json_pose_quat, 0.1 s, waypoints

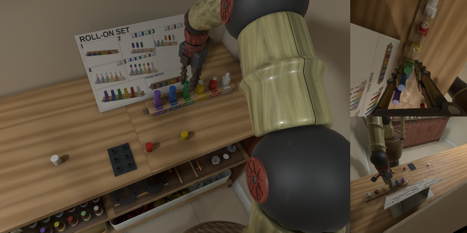R 651 298 105, 0 1 -100, -41 -91 -1, 35. Base. Camera 11 172 796, 55 14 -82, 33 -94 6
{"arm": {"position": [0.651, 0.298, 0.105], "rotation": [0.003, -0.977, 0.211, 0.002], "gripper": 0.035}, "base": [0.000, 0.000, 0.000]}

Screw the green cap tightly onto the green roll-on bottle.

{"arm": {"position": [0.650, 0.298, 0.104], "rotation": [0.002, -0.998, 0.065, 0.004], "gripper": 0.014}}
